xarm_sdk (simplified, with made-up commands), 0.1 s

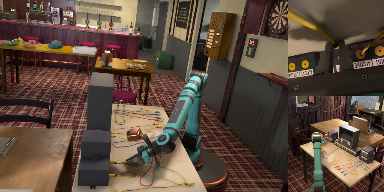R 717 462 16, 78 -23 -58, 28 96 0, 11. Camera 1056 1527 767, -32 -89 -32, -95 30 12
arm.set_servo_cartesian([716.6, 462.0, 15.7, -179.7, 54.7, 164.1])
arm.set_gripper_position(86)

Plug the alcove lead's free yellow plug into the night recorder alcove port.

arm.set_servo_cartesian([716.8, 460.9, 20.0, -179.7, 54.4, 164.1])
arm.set_gripper_position(1)
